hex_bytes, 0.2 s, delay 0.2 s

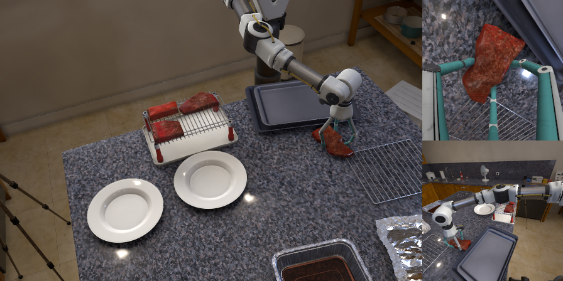R 397 1246 1136, 0 100 0, 93 0 37, 72, tips 0 -50 199, 34 22 199, -30 20 198. Base. Camera 1258, -5 73 68, 100 7 0

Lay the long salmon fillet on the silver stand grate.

7BB7E27A2800800800B1A80080F80280080080080D7F7807800800800
